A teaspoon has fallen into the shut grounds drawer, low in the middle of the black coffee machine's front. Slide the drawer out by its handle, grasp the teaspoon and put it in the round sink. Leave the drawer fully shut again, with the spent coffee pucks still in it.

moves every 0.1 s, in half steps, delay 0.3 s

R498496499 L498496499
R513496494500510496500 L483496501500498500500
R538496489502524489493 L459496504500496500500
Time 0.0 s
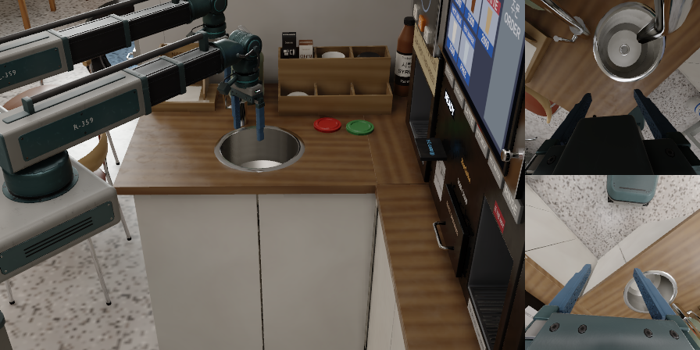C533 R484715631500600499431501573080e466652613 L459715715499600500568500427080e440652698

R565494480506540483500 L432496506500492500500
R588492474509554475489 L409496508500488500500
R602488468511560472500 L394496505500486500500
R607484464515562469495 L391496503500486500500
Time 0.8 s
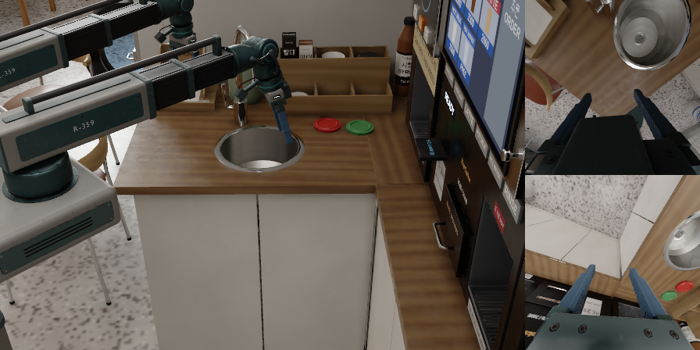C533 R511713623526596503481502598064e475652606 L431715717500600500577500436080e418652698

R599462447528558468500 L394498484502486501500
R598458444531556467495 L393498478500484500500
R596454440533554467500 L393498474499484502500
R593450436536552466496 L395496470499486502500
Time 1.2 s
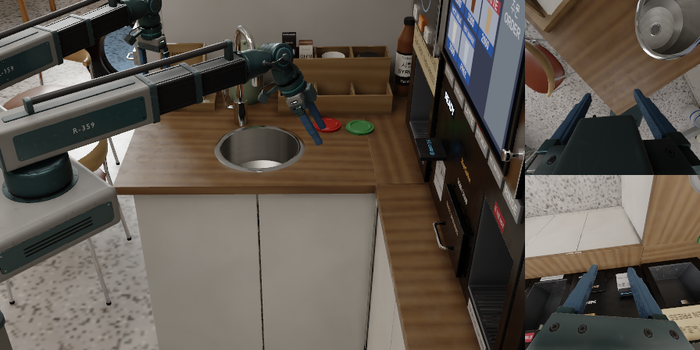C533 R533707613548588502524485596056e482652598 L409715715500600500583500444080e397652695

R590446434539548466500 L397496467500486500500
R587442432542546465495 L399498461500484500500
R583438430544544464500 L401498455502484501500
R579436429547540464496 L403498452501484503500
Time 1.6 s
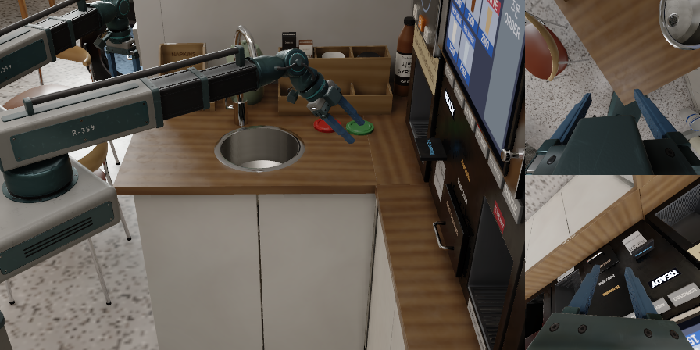C533 R554698600568573500551453573047e489652589 L386715710500600499589500454080e377652689

R574432429550536463500 L405496448499484502500
R570430429553532463500 L407496445500482500500
R557438437547524468500 L421498449500484500500
R539452451535516475500 L443498459500490500500
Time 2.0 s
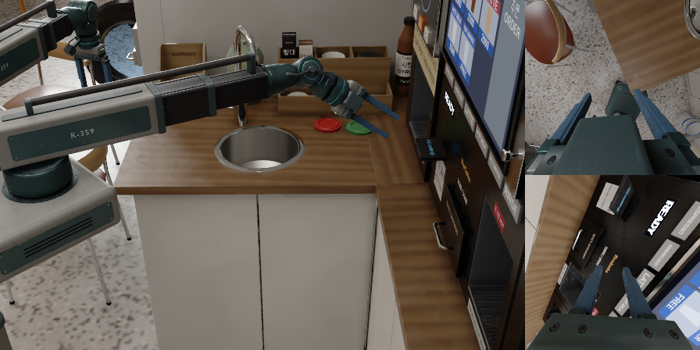C533 R572686586584554498552422535038e496652579 L366715700500600500594500465080e359652679

R521468471521510485500 L467498477499494502500
R507484490509504494497 L485498490
R499494497502500497497
R498496499500500500497
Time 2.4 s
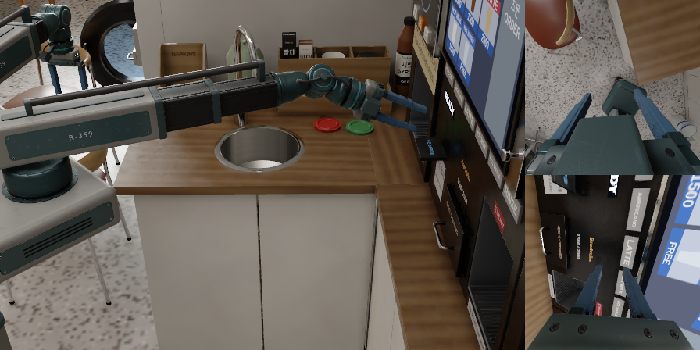C533 R583676574593537498537407501038e501652568 L351715691501600500596499474080e345652668

R498496499500500500497
hold
hold
hold
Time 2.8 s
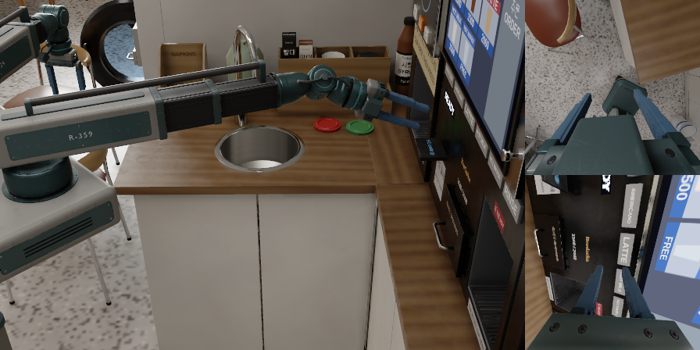C533 R583675574593536498536407499035e502652567 L350715690500600499597500475080e344652667

hold
hold
R498496496 L497498498
hold
hold
R497496498
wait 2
R498500499 L499502497
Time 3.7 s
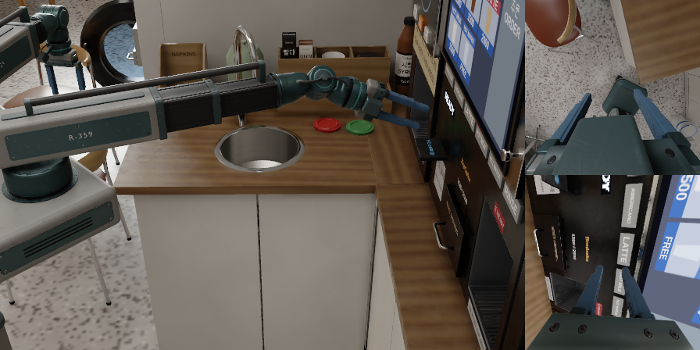C533 R583675574593536498536407499035e502652567 L350715690500600499597500475080e344652667

R498508499e501512503 L499510497e499512497
R498516499e499520502 L498518499e499520497
R498522499e499526502 L498524499e498526499
R498530499500500500500e499534502 L498532499e499534497
R498538499e500540500 L498540499e499540497
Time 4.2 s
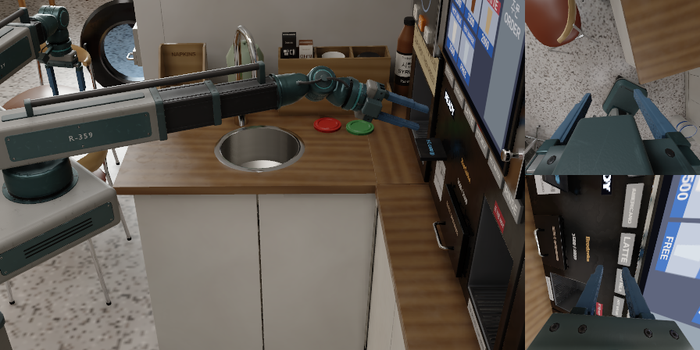C533 R583676574593536498536407499035e501654567 L350716690500600499597500475080e344654667

R498544499e502544501 L498546499e499544497
R498550499e502546501 L498552499e499546497
R498554496e503544499 L498554499e499544497
R499550497e502544501 L498554499e499544497
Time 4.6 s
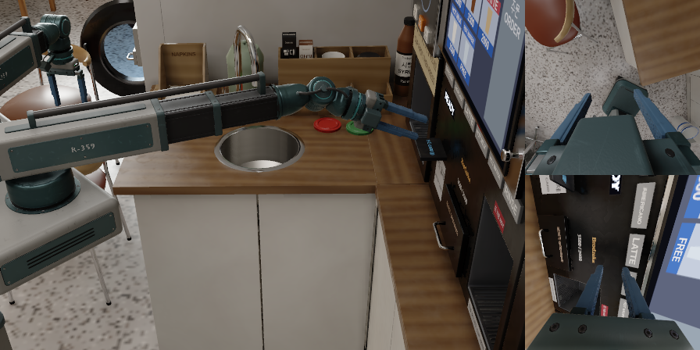C533 R583684574593536498536407499035e501662567 L350724690500600499597500475080e344662667

R498548499e502544501 L498556499e499544497
R498548499e501544503 L498556499e499544497
R497546498e500544500 L498556499e499544497
R498546499e500544500 L498554499e499544497
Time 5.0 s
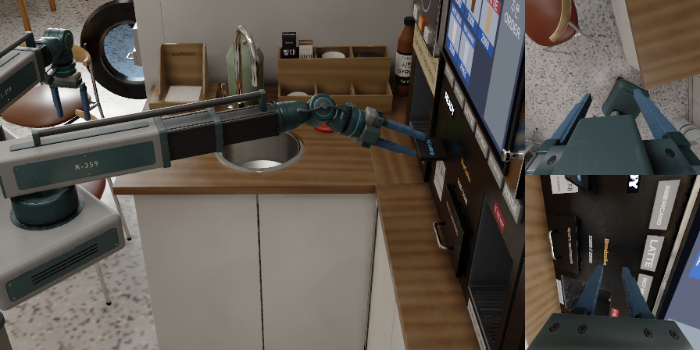C533 R583695574593537498537407499035e502672567 L350734690500600499597500475080e344672667

R498546499e502544501 L498554499e499544497
R498546499e502544501 L498554499e499544497
R498546499e500544500 L498554499e499544497
R498546499e502544501 L498556499e499544497
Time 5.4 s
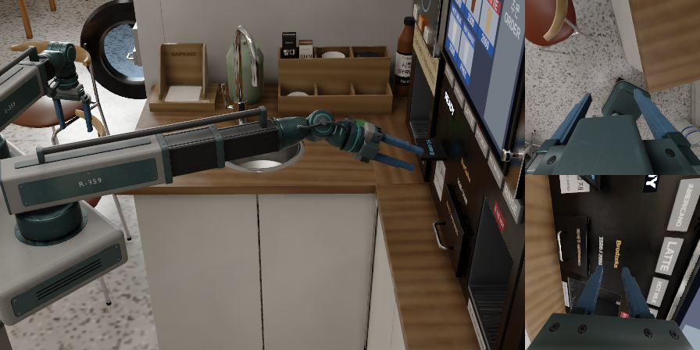C533 R583705574593537498537407499035e502682567 L350744690500600499597500475080e344682667

R498548499e502544501 L498556499e499544497
R498548499e502544501 L498556499e499544497
R498548499e502544501 L498556499e499544497
R498548499e500544500 L498556499e499544497
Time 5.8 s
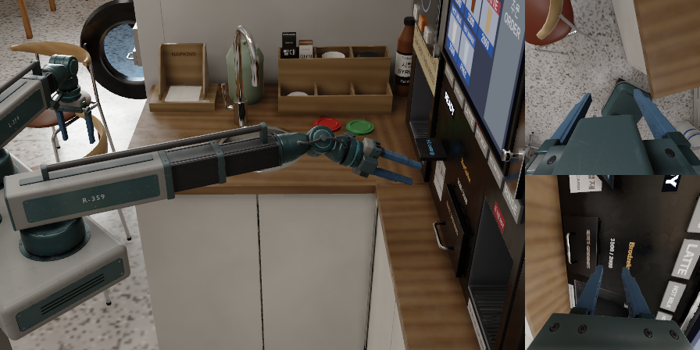C533 R583715574593537498537407499035e502692567 L350754690500600499597500475080e344692667

R498548499e500544500 L499556497e499544497
R498546499e500544500 L499556497e499544497
R499546497e500544500 L498556499e501544498
R498548499e500544500 L498558499e500544500
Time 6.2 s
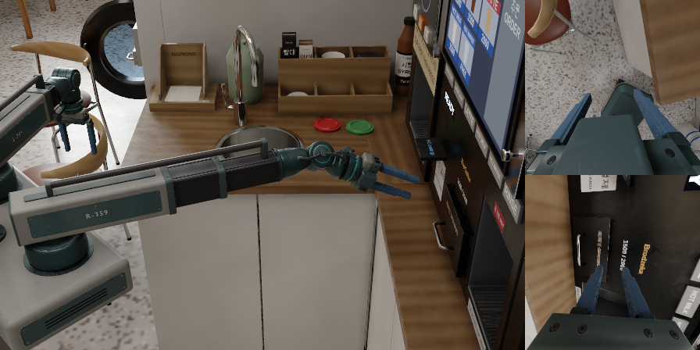C533 R583725574593537498537407499035e502702567 L350764690500600499597500475080e344702667

R498546499e500544500 L498556499e500544500
R498546499e500544500 L500556500e501544498
R498546499e500544500 L500556500e500544500
R498548499e500544500 L498558499e499544497
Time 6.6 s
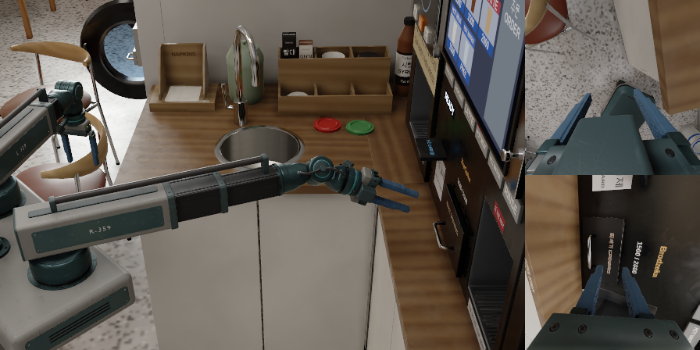C533 R583734574593537498537407499035e502710567 L350773690500600499597500475080e344710666

R498548499e500544500 L498556499e499544497
R498546499e500544500 L498556499e499544497
R498546499e500544500 L498556499e499544497
R498544499e500544500 L498554499e499544497
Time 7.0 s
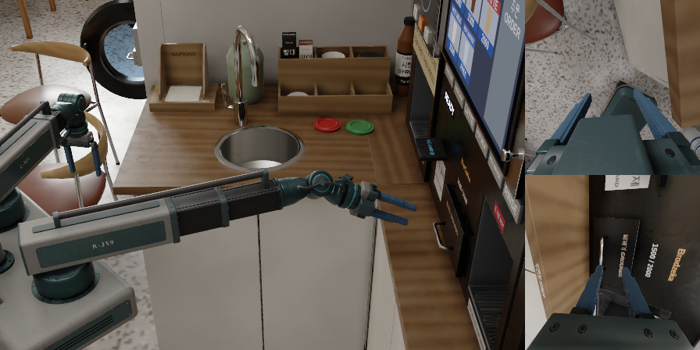C533 R583743574593537498537407499035e502720567 L350783690500600499597500475080e344720667

R498538499e497544501 L498548499e501544498
R498532499e497542501 L498538499e501542498
R498522499e497530501 L498528499e501530498
R498512499e500518500 L500514500e501518498
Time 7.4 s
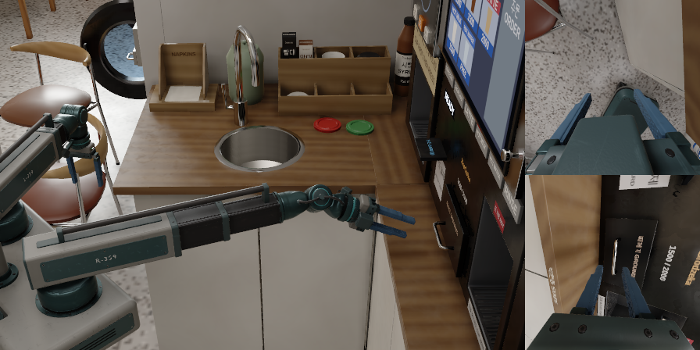C533 R583753574593537498537407499035e502730567 L350793690500600499597500475080e344730667

R498504499e500508500 L500506500e501508498
L498500499
hold
hold
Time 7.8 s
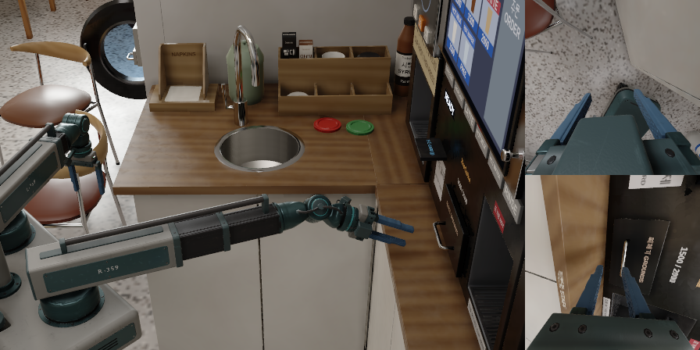C533 R583759574593535498535406499035e501737567 L350799690500600499597500475080e344737667

R501496498
R514498497
R528498497
R545498496
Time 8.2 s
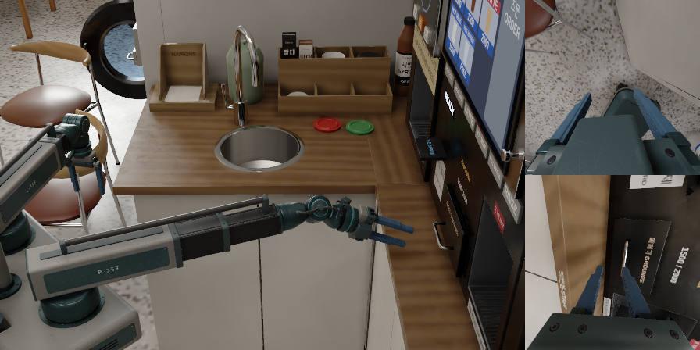C533 R583759574593535498535406499035e502737567 L350800690500600499597500475080e344737667

R555496495
R563496495
R560496496500502500500
R547496497
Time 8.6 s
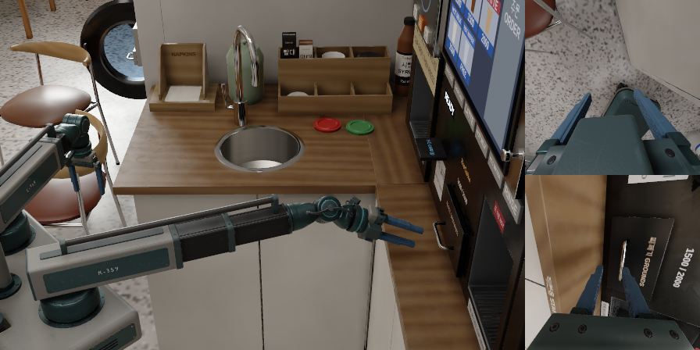C533 R591759573593536498536407499035e507737567 L350800690500600499597500475080e344737667

R531496496
R514496497
hold
hold
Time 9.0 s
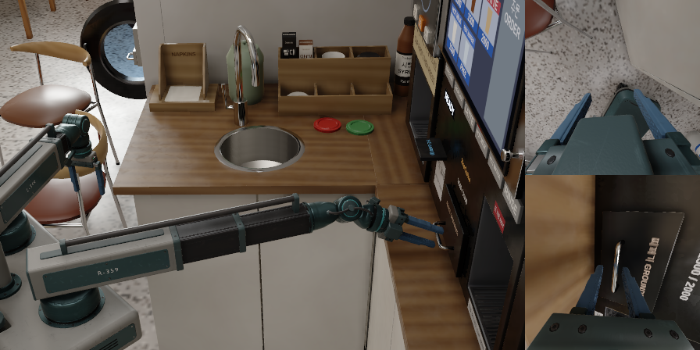C533 R602760573593536497536407499035e519737568 L350800690500600499597500475080e344737667

R498496499500500500465
hold
hold
hold
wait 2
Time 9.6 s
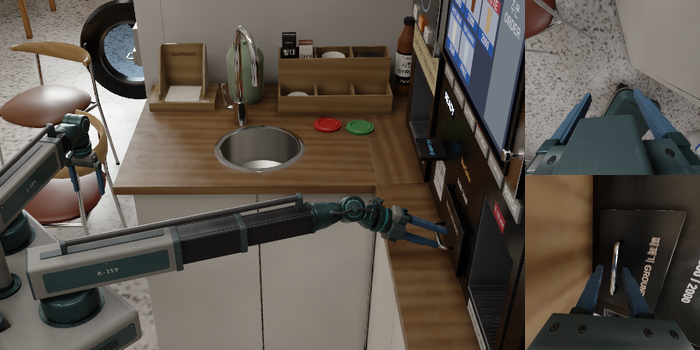C533 R603760573593536497536407499035e521737567 L350800690500600499597500475080e344737667

hold
R500502500
hold
hold
